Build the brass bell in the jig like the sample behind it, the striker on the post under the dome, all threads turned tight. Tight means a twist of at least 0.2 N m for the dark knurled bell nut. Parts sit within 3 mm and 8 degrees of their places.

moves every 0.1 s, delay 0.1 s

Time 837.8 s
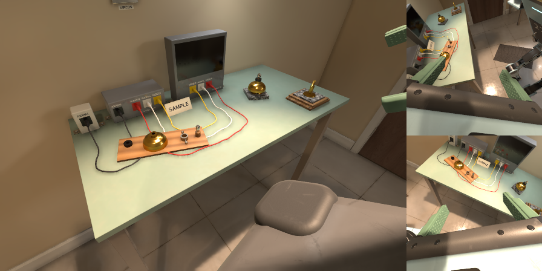C540 R562521307442559556541461583110e641546256 L433534264571550549530542414110e391565187

hold
B502498499
B505493495
B510486491
B516479487
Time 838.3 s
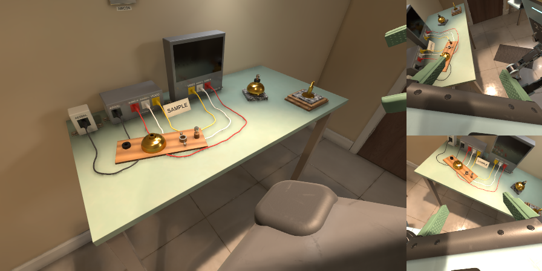C540 R562521307442559556541461583110e641546256 L433534264571550549530542414110e391566186

B520474483
B523470480
B525467479
B526466479
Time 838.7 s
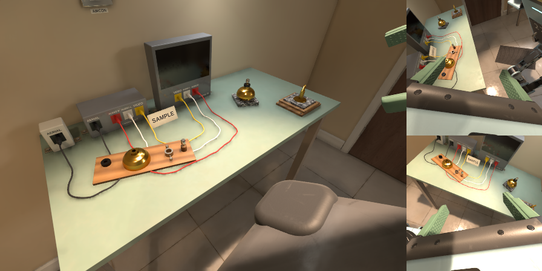C540 R562521307442559556541461583110e640546254 L433535264571550549530542414110e391565184

B525467479
B523469480
B521472481
B517477485
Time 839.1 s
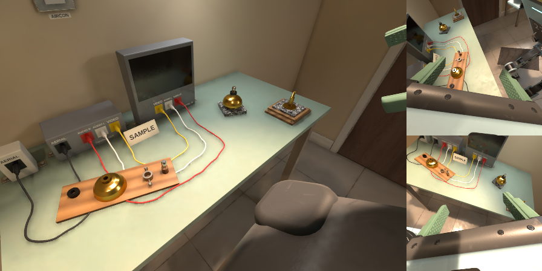C540 R562521307442559556541461583110e640546254 L433535264571550549530541414110e391565184

B513483489
B508490493
hold
hold
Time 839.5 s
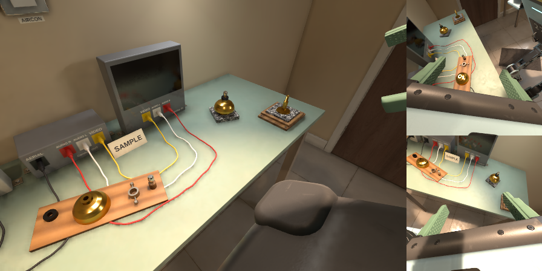C540 R562521307442559556541461583110e641545255 L433534264571550549530541414110e391565186

hold
hold
hold
hold
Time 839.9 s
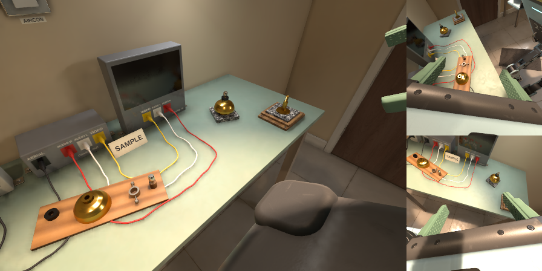C540 R562521307442559556541461583110e641546255 L433534264571550549530542414110e391565187

hold
R500500501501499499500
R499501503502497498500
R498501504502496497500
R498501504503495496500
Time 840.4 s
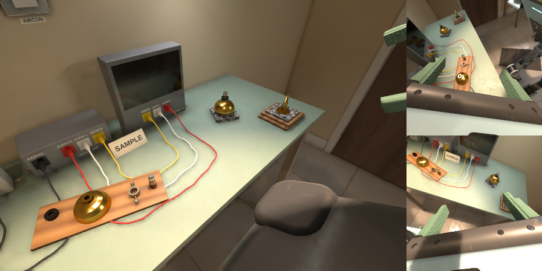C540 R561521307442559556539459583110e641546257 L433534264571550549530542414110e391565187

R497501505505494494500
R497501507506493493500
R496502508506491493500e499497511
R495502508506490492500
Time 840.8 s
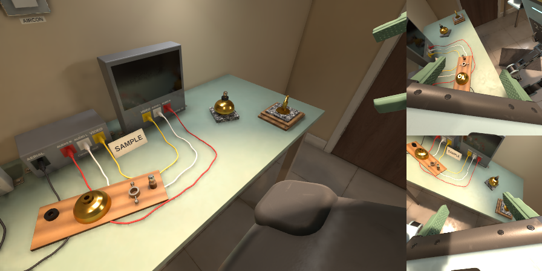C540 R560522310442561555527451583110e641545261 L433534264571550549530542414110e391565187

R494503509507489491500
R493504511508488490500
R492504512510487489500
R491504512510485488500
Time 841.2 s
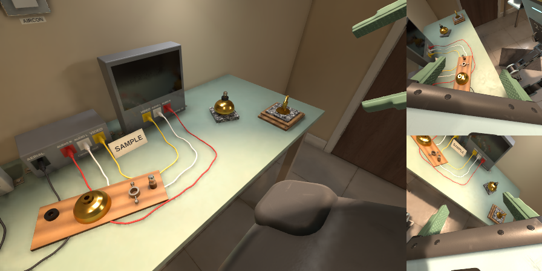C540 R558523314442563552506440580110e640544268 L433535264571550549530542414110e391565187

R490505512511484487500
R489505513512483487500
R488506514512482487500
R486507514512481486500
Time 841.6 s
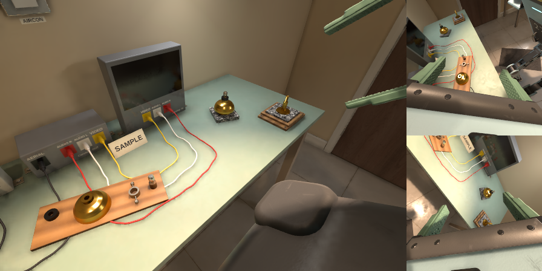C540 R553525320442566548475429566110e638543278 L433535264571550549530542414110e391565187

R485507514513480485500
R483508514514479485500
R482509514515478484500
R481510514515477484500e486498530
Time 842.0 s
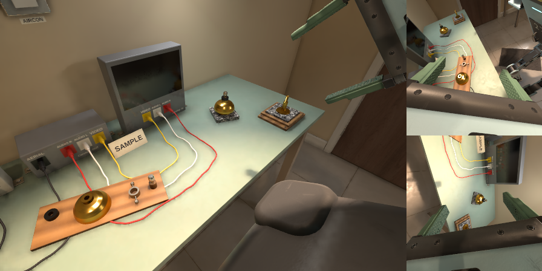C540 R547529326443569544442428539110e635541289 L433535264571550549530541414110e391565187

R479510513515475484500e483499532
R478511513516474483500e483496529
R477512512517473483500e481496528
R476513510516473483500e481498528
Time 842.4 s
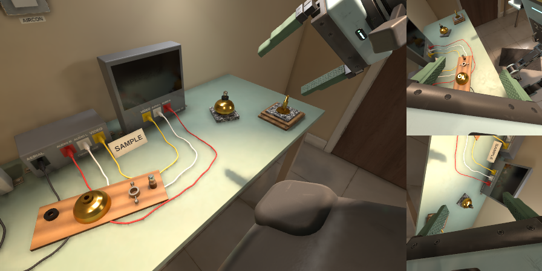C540 R537533332446574540419442496110e628539302 L433534264571550549530541414110e391565187

R474514510517472483500e478499529
R473515509517471483500
R473514507517471483500
R472515506517470483500
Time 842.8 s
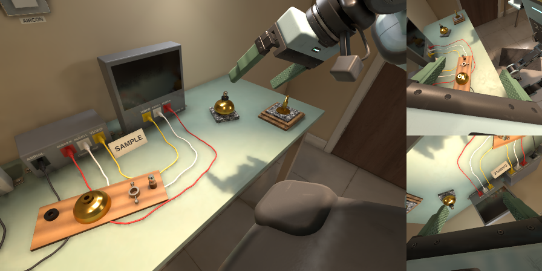C540 R526539336449578537419471449110e619538314 L433535264571550549530541414110e391565187

R471516504517470483500
R471517503517469483500
R472517501517469484500
R471517500517468484500e471499519 Le500500500
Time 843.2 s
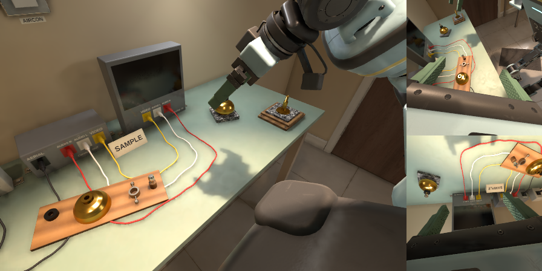C540 R514546339454582535448507415110e607538325 L433534264571550549530541414110e391565187

R471517498517469484500e470498517
R471517497517469484500e469500517
R472518495516468484500e468500515
R473517494515469484500e469500513
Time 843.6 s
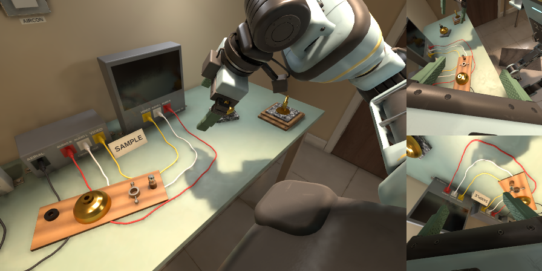C540 R500554338458584535499538408110e593538333 L433535264571550549530542414110e391565187

R474516493516470485500
R474516492516470486500
R475516491515470486500
R476516490514471486500
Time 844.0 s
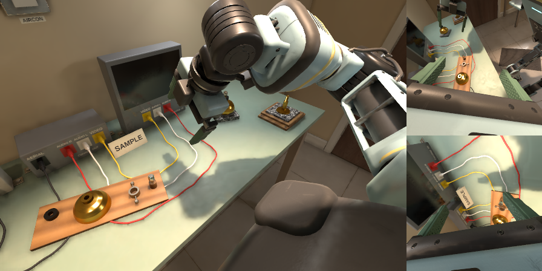C540 R489561335461585536549552430110e580538338 L433534264571550549530541414110e391565187

R477516489514473486500
R479515488514473487500
R480514488513474488500
R481513488513475488500
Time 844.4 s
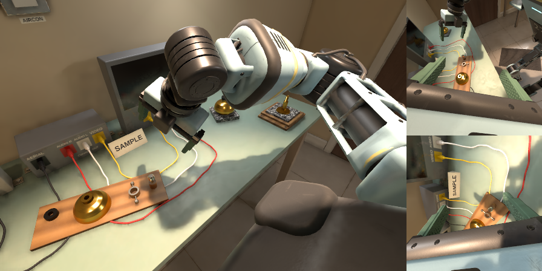C540 R479568331464585539582549470110e566540341 L433534264571550549530541414110e391565187

R482512488512476488500
R483512488511478489500
R484511488511479490500
R486510488511480491500
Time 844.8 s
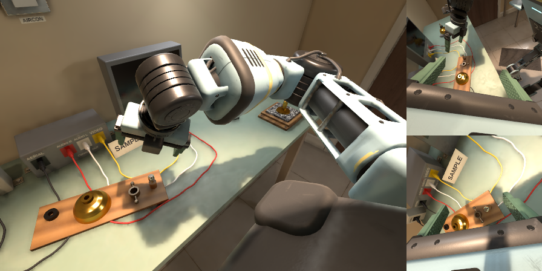C540 R470574325464584541593534510110e555540341 L433534264571550549530541414110e391565187

R487509489510482492500
R489508489508483492500e485504499
R490507490508485493500e485504498
R491507492507487494500e487503498
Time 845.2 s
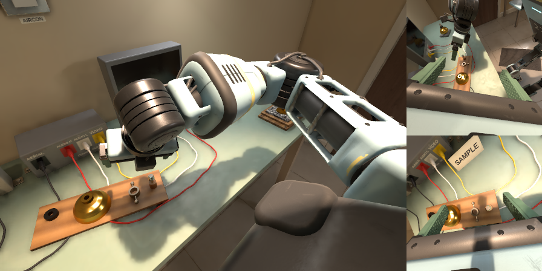C540 R465578320464582543589518541110e547541341 L433534264571550549530541414110e391565187

R492506492506489495500e488502498
R493505493505490496500e490502498
R495504494504492496500e493501499
R496503495504493497500e494501499
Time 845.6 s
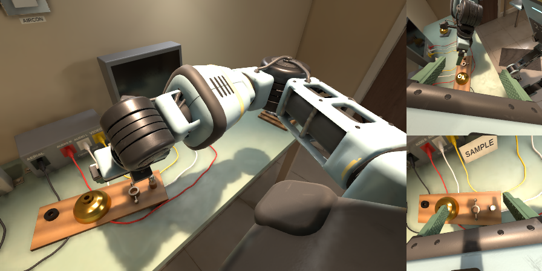C540 R461581317462581545582506558110e542542340 L433534264571550549530541414110e391565187

R497502496503495498500
R498501498502497499500
hold
hold
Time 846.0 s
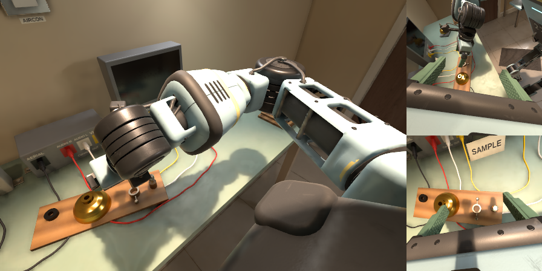C540 R460582315462580546577500564110e539542340 L433534264571550549530541414110e391565187

R499500498500501500460
R498501497500501500460
R499501498500501500460
R500500500500500500460
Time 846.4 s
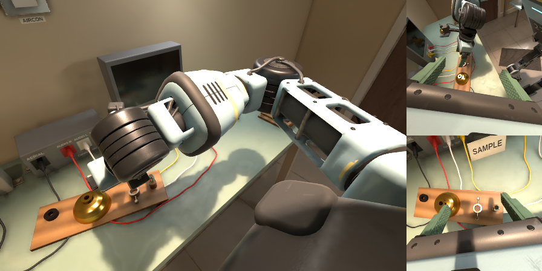C540 R459582315462580546577500564095e538542339 L433534264571550549530542414110e391565187

R500502500500500500460
R500505500500500500473
R500512500
R500519500
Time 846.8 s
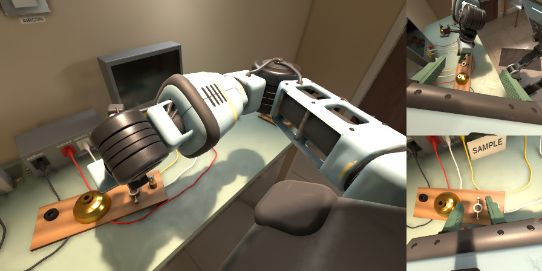C540 R459583315462580546577500563039e538543339 L433534264571550549530542414110e391565187

R500523500
R500525500
R500523500
R500519500
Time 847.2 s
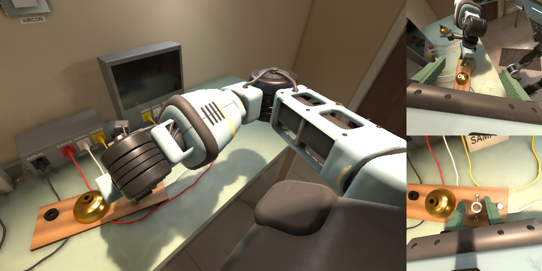C540 R459591315462580546577500563039e538548339 L433534264571550549530541414110e391565187

R500512499
R500506499
R500502500
hold
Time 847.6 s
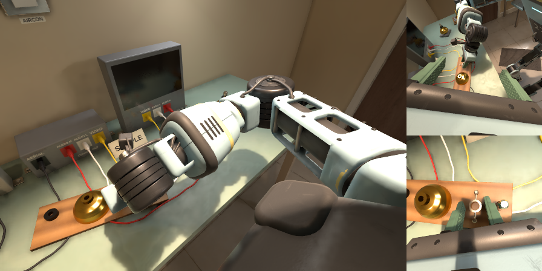C540 R459598314462580546577500563039e538552339 L433534264571550549530542414110e391565187

R500500500499500500461
R500500500
hold
hold
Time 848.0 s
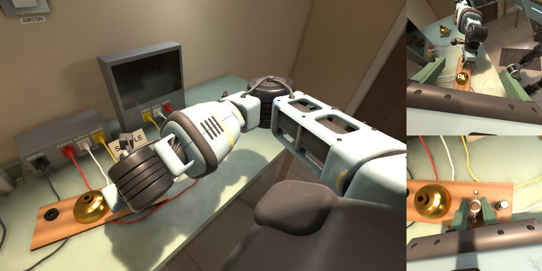C540 R459599315462581546577500563024e539552339 L433534264571550549530542414110e391565187

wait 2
R500496500
R501490500
R502478502
R505467504501502500500
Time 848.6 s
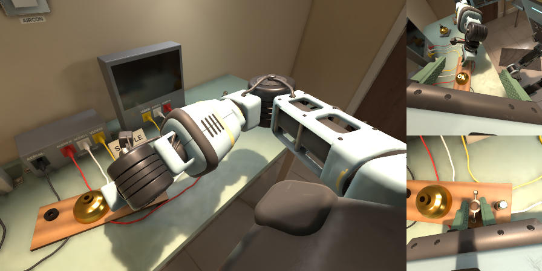C540 R459597315462581546577501563023e539551339 L433534264571550549530541414110e391565187

R515461512500505499500
R527462521500509499500
R538467530500512500500
R546476535500514500500e548487504
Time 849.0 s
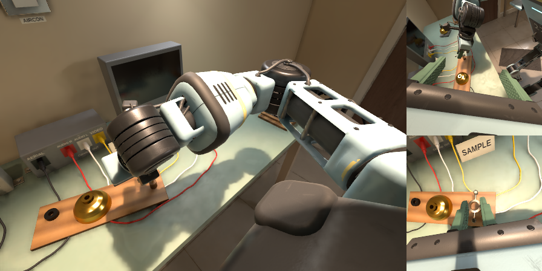C540 R466581320466581548582500558023e545543341 L433534264571550549530542414110e391565187

R548488537500515500500e550490500
R549496537501516499500e550498498
R549499537501516499500e550502495
R549500537500515500500e549502490
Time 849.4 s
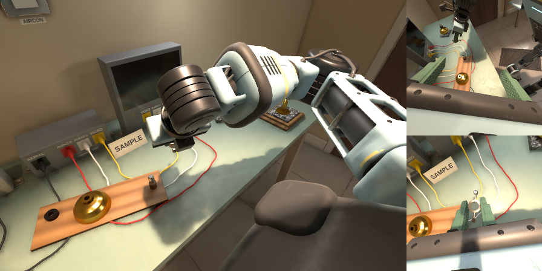C540 R486575335477580555592500538023e566539341 L433535264571550549530542414110e391566187

R549499536500515500500
R549500536500516500500
R549501536500516499500
R549500536500515499500
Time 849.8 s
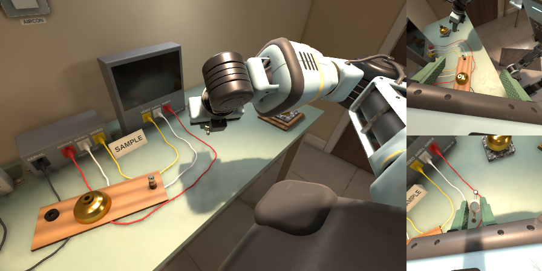C540 R508575351491581558599500515023e588541336 L432535264571550549530542414110e391566187

R550499536501515500500
R549500536501515500500
R549500536500515500500
R549500536500516500500
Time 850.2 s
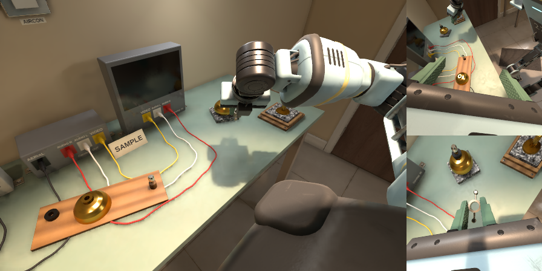C540 R530575367504581559600500493023e603542328 L432535264571550549530542414110e391566187

R549500535500516500500
R549499535501515499500
R549499535501515499500
R547500534500515500500
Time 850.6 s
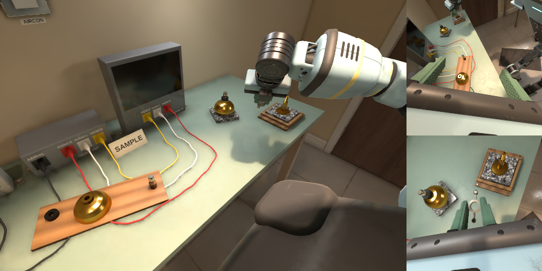C540 R552575383518581556595500469023e612541321 L433535264571550549530542414110e391566187

R544500532500514500500e504502497
R538500527501512500500e502503499
R525499517501508500500e501502500
R512499508500504500500
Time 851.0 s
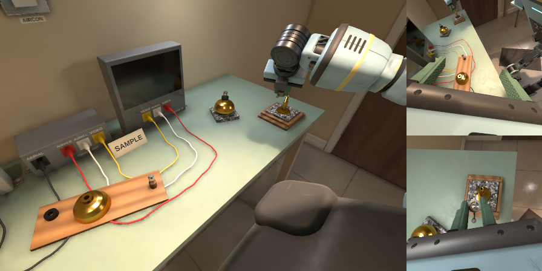C540 R572574396530581551586500450023e614541319 L433534264571550549530541414110e391565187

R504500503
R500500501
hold
hold
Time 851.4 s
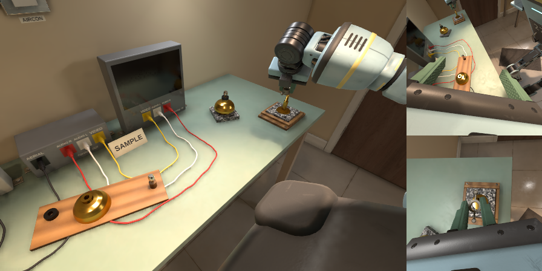C540 R575574399531581550585500447023e614541319 L433534264571550549530542414110e391565187

hold
hold
R499500500
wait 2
R500500499
hold
R500500500
R502500501
R505500503
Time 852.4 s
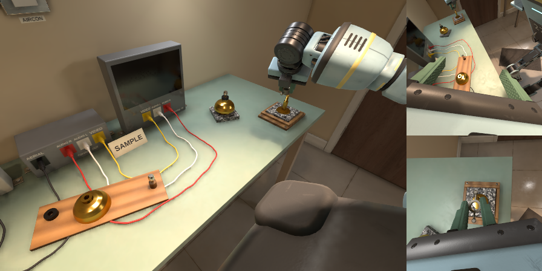C540 R575574398531581550585500447023e614541320 L433534264571550549530542414110e391565187

R508500505
R510501506
R508504505
R504508502
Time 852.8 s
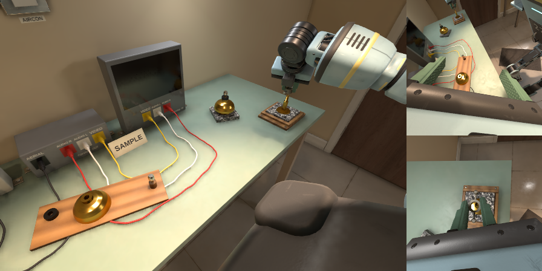C540 R579574401531581550585500447023e614541319 L433534264571550549530542414110e391565187

R501513500
R500517500
R500518500
R500516500
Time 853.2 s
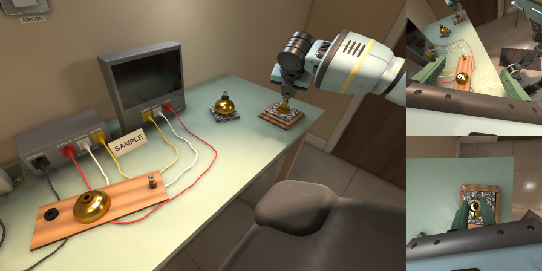C540 R579581401531581550585500447023e615541318 L433534264571550549530542414110e391565187

R500511500
R500506500
hold
hold
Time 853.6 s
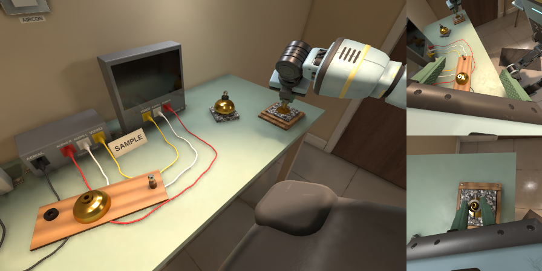C540 R579585401531581550585500447023e615541318 L433534264571550549530542414110e391565187

hold
R500503500
R500507499
R500513500
R499517500
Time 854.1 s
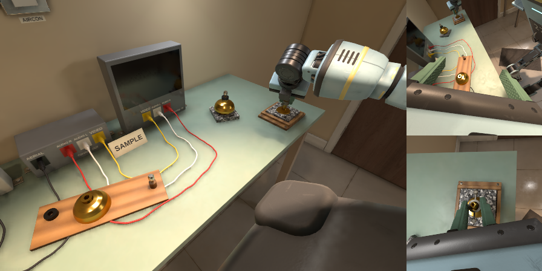C540 R579587401532581550585500447023e615541318 L433534264571550549530542414110e391565187

R499514500
R500509500
R500504499
hold
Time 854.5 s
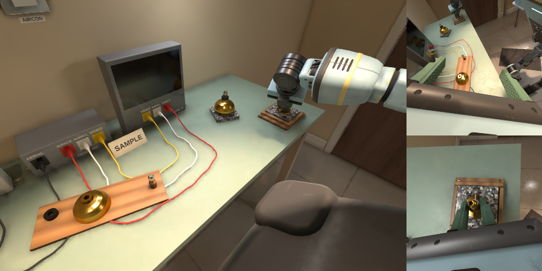C540 R579592401531581550585500447023e615542318 L433534264571550549530542414110e391565187

R500501500
hold
R500501500500500500516
hold
hold
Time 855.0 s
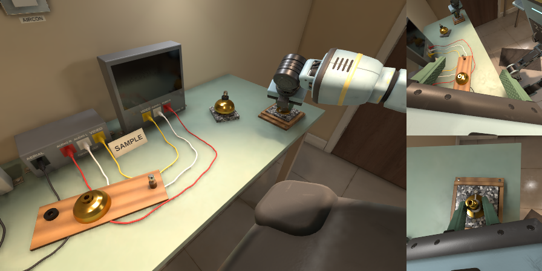C540 R579592401531581550585500447031e615542318 L433534264571550549530542414110e391565187

hold
R500499500
R499494498
R497486496
R495474492
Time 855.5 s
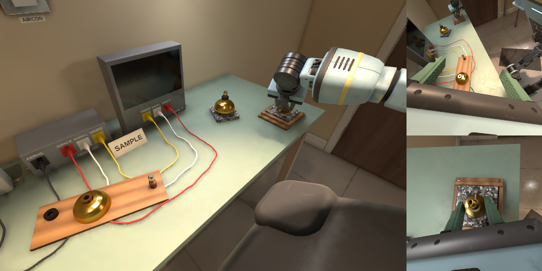C540 R579592401531581550585500447039e615541318 L433534264571550549530541414110e391565187

R492463489
R487466486500498500500
R481476484500496499500
R469487478500493499500
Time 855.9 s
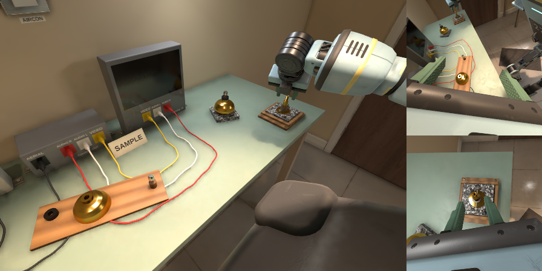C540 R574577395530580551586500449039e616540317 L433534264571550549530542414110e391565187

R458497473500490500500
R452501469500488500500
R450502468500488500500
R450502468500488500500
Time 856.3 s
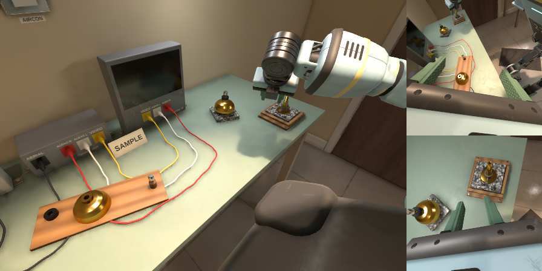C540 R558575385524580555592500461039e613541320 L433534264571550549530541414110e391565187

R449502468500487500500
R449502467500487500500
R449502467500487500500e471502519 Le500500500
R450502468500487500500
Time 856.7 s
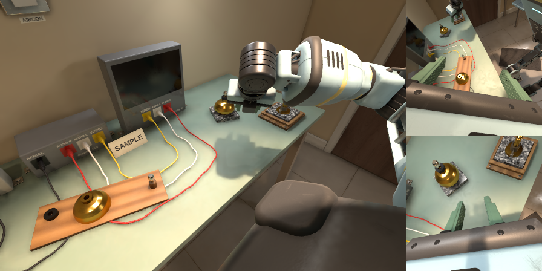C540 R533576368512580559598500481039e604543327 L433534264571550549530541414110e391565187

R449501467501487500500
R450503467500487500500
R449504467500487501500
R449508467500487501500e453505514
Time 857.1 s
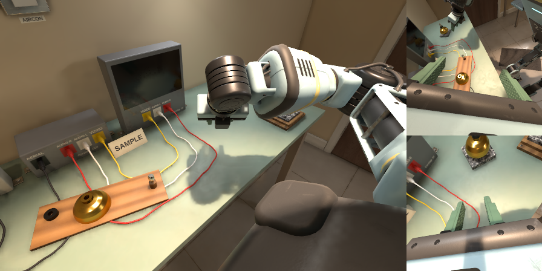C540 R510577354500579561600500501039e587545336 L433534264571550549530541414110e391565187

R449511466500487500500e449505511
R449508467500488500500e448502508
R449505467500487500500e447493504
R449502467500487501500e450484501
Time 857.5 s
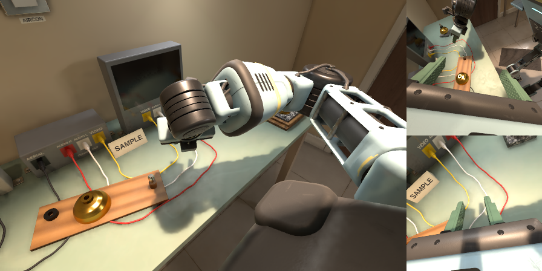C540 R490581341489579560598500518039e565547341 L433534264571550549530542414110e391565187

R450501466500487501500e449488497
R450501466500487500500e448495493
R449502466500487500500e451500491
R449501466500487501500e451500486
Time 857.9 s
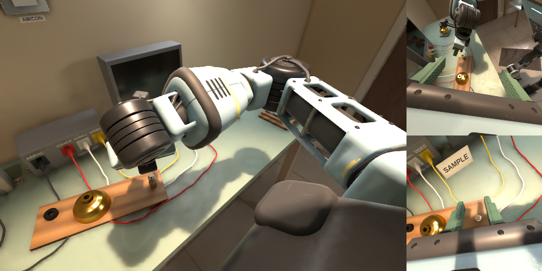C540 R465581324476579557592499539039e542542340 L433534264571550549530541414110e391565187

R450502466500487501500e454501484
R453501468500487501500e458500482
R458501471500489501500
R471500480500492501500
